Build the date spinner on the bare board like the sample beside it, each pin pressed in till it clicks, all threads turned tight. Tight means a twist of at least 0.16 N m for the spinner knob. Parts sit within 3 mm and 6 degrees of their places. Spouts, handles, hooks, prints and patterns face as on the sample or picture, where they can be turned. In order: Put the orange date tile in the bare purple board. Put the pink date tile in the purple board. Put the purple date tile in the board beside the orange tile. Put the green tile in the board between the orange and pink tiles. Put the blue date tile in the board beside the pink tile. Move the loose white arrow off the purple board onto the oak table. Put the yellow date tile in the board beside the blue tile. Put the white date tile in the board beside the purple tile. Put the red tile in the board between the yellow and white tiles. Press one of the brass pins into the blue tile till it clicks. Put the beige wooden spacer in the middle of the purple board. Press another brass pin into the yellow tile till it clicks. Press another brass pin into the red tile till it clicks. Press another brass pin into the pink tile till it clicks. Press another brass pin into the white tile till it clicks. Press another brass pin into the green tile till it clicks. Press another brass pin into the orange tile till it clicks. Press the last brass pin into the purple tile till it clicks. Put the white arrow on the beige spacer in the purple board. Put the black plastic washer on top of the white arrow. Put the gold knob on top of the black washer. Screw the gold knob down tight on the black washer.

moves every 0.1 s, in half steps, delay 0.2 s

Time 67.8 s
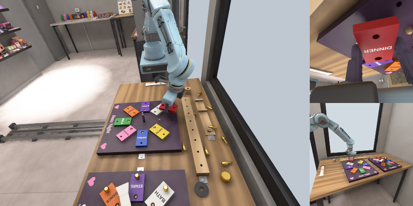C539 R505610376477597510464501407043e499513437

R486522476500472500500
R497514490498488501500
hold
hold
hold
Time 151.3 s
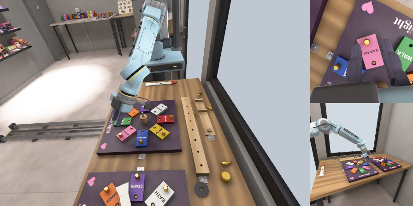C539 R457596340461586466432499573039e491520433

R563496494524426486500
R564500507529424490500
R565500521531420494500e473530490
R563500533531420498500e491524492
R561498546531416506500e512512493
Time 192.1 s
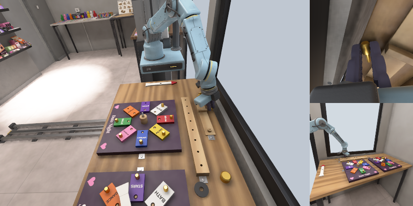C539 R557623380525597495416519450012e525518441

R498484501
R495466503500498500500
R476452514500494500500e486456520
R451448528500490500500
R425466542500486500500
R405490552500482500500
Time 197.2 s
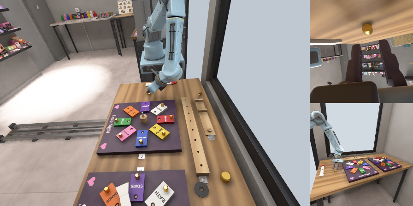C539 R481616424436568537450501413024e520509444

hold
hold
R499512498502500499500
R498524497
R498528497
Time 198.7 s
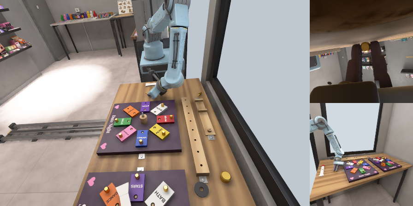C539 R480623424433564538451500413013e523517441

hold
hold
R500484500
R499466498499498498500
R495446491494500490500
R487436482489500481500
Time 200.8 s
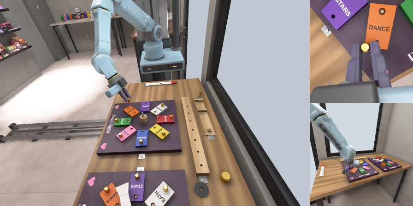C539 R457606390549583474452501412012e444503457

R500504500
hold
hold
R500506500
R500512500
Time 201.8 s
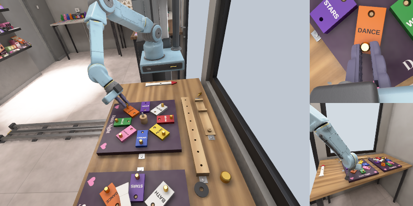C539 R455612387557576470452502412012e436511456

R499526498
hold
R500522500
hold
hold
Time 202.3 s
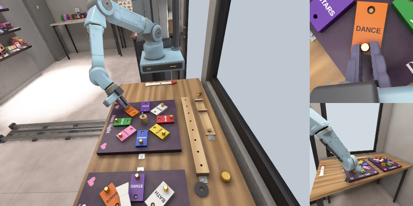C539 R455615387558576469452501412012e434514455

R500508500
R500504500503500501510
R500502500501500502508
hold
hold
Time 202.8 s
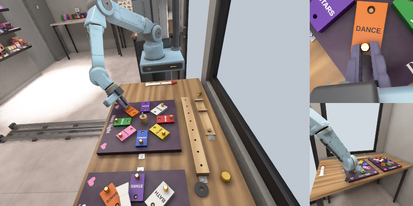C539 R455615387557576469452501412013e434514455

hold
hold
R500484500
R504468502
R523452508502492503500
R548452516504482507500
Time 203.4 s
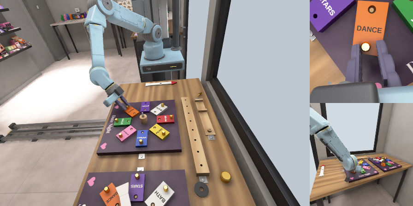C539 R455614387557576470452501412020e435513455

R581474525504468511500
R602500534506458515504
R615512536505454518500e583480472
R614512534504454519500e588482473
R614512534501452518500e589486475
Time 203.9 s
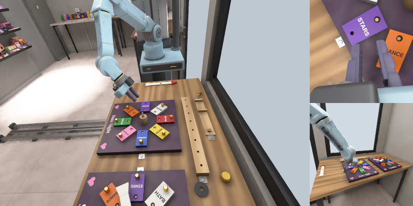C539 R475606393555583488476501403024e452502453

R614514534501452518500
R614512534499454519500
R613512533496456518500
R613512533494454517500
R612512531494454517500
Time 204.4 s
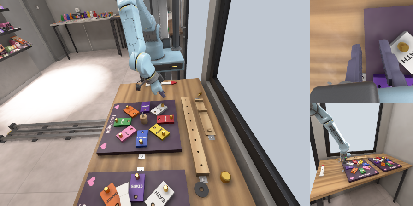C539 R503609402542591508516501401024e472499448

R612512531491454517500
R608512528490456515500e608502508
R603514527492458514500
R591518522491464512500
R559522515492476507500
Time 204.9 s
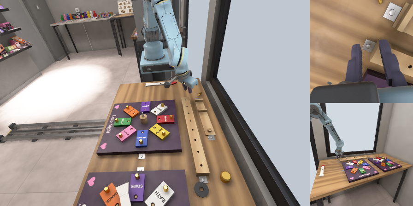C539 R534613410521597515557500418024e501498447

R532522507497486502500
R510514501
hold
hold
R500500500
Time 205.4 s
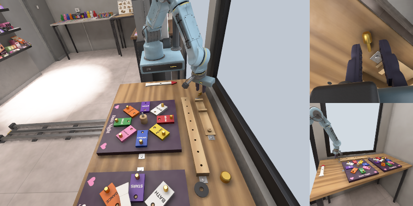C539 R549618413512598514573501432024e514502447

R500502500
R500512500498498501500
R500524500
R502528499
R501524497
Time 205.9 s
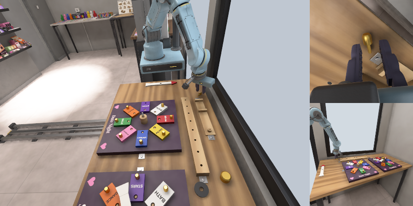C539 R549620413512598513573500432024e515503447

R501516497
hold
hold
R500498500500498500482
hold
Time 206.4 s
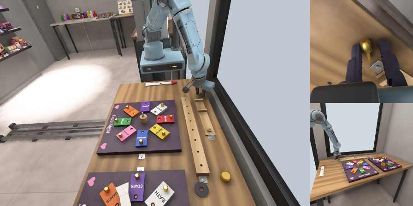C539 R549624413512598513573500432024e516506445

R500500500
hold
hold
hold
hold
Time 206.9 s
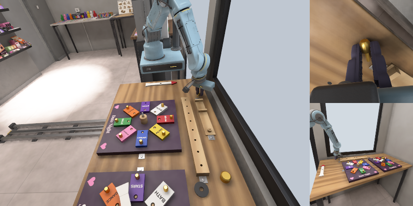C539 R549624413511598513574500433012e516506445

hold
R500488500
R494474501500504500500
R469464506500514500500
R441466513501526502500
R416478518500536500500
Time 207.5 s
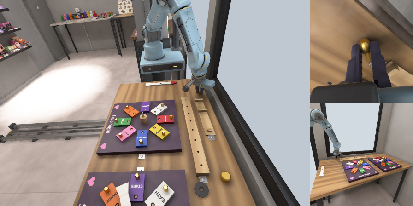C539 R548621413512599513573500432012e515504446

R399492520500542500500
R394500521502544499500e441474510
R393500522502546499500
R393500522500546500500
R393502522501546502500
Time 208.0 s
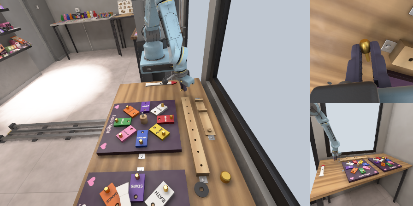C539 R522616419516598508542501409012e497493451

R402504521501542502500
R418510517500534500500
R446516510500522500500
R471518505501512502500
R492512502
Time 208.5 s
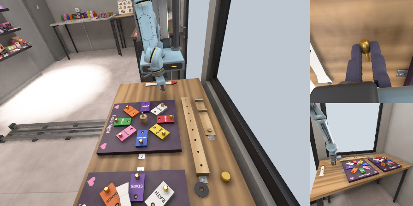C539 R497618424518598502505501400012e480492453

R498504501500502500500
hold
R500500500
hold
R500504500
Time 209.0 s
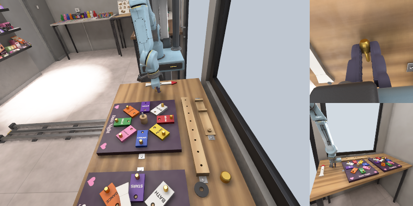C539 R494620425517599501501501400012e479493452

R500508500
R500512500
R500514500
R500514500
R500512500
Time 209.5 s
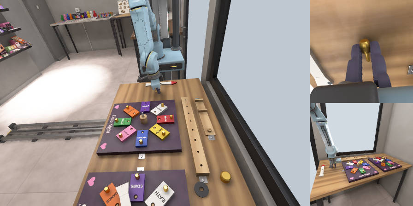C539 R494622425517599501501501400012e479494451

R500506500497500499500
hold
hold
hold
R500500500500500500510
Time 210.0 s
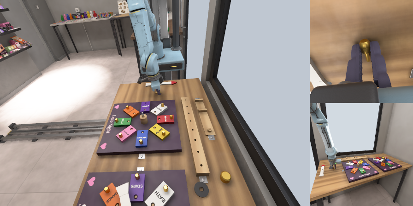C539 R494624425518598500501500400012e478496450

R500500500500500500508
hold
hold
hold
hold
hold
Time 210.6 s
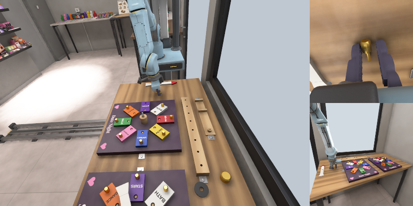C539 R495624425518598500501500400020e478496450

hold
hold
R500490500
R499476503
R500460504
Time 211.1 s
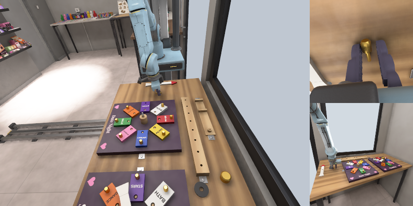C539 R494624425518598500501500400020e478496450

R500446504
R501438502
R500436500e522458547
R500450500
R502466499
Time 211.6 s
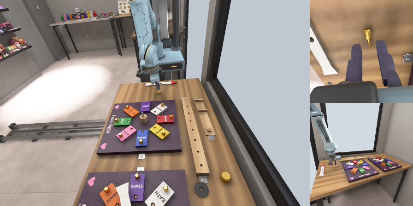C539 R494612426517598500501500400020e480486459

R500486500
R500496500
hold
hold
hold
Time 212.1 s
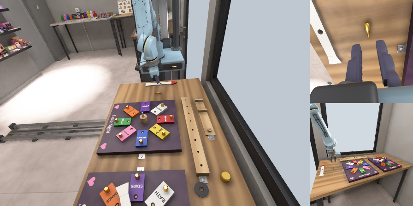C539 R494604426517598500501500400020e483481465

R501502502503498501500
R504502502
R507504508505498502500
R510506513508498502500e503504494
R511508515511498503500e502506492
R510508517514498504500e508506491
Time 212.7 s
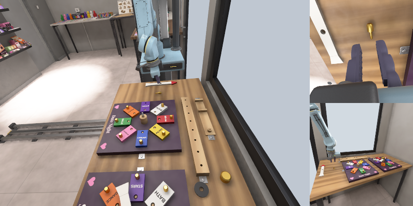C539 R496604427516599504502503400020e484482464

R510508522516496507500e513508490
R512508525518494511500e515508489
R510510526519496512500e515510487
R506510527518496515500e517512486
R501508527518494520500e519512485
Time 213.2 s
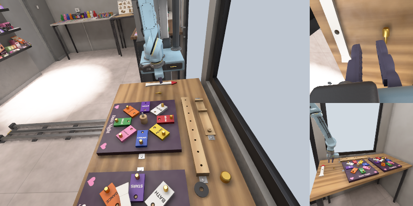C539 R499606433509598518505518402020e486484461

R498506524517494522500e522512485
R496506521515494526500e525514483
R491506517513494532500e525516483
R488504511510494534500e526516485
R487502505506494535500e529516486
